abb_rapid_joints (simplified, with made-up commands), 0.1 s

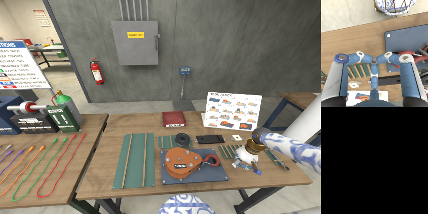R joints 97 47 70 114 -53 60 -54, 356 -290 90, 1 1 -100, 60 80 1, 12, tips 0 -14 132, 11 7 132, -13 7 132. Torso joints 578. Base. Camera 27 150 745, 80 0 -60, -1 -100 0
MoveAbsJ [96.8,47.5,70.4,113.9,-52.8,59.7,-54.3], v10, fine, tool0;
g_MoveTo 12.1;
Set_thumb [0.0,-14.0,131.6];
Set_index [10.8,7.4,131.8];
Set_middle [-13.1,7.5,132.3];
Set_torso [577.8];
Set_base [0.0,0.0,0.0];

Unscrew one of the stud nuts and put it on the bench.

MoveAbsJ [93.0,48.2,62.2,112.5,-54.0,54.4,-38.8], v400, fine, tool0;
g_MoveTo 0.0;
Set_thumb [0.0,-10.0,129.3];
Set_index [3.9,6.0,127.8];
Set_middle [-3.3,1.6,124.6];
Set_base [0.0,0.1,0.0];
